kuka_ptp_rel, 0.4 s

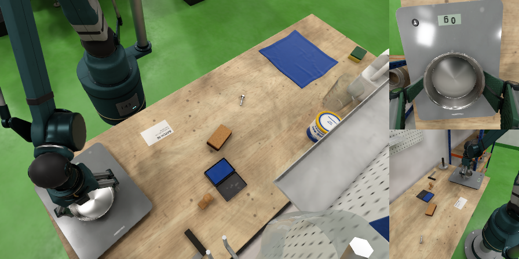R joints 33 16 141 0 90 -33, 542 -338 63, 0 0 -100, 0 100 0, 147. Torso joints 172. Camera 867 -208 903, -34 34 -88, 62 78 6

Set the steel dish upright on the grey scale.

PTP_REL {A1 -0.01, A2 0.51, A3 0.77, A4 -0.01, A5 -0.10, A6 0.01}
GRIP(162.8)
